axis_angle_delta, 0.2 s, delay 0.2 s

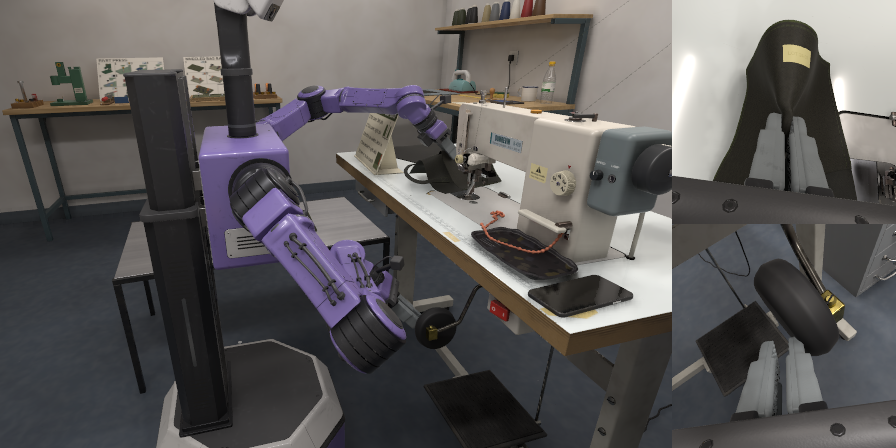R 391 -213 554, 67 -34 -66, -45 -89 -1, 11. L 660 151 846, 69 -1 -73, -1 -100 0, 8. Base. Camera 22 -959 1127, 22 90 -38, 97 -25 -1

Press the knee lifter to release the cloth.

right position: 0.1 4.4 0.6; rotation: -0.58 -0.42 -0.69 1.4; gripper: 1.3
left position: -6.4 -0.1 7.9; rotation: 0.03 0.39 0.92 2.9; gripper: 0.6
base: 0.0 0.0 0.0
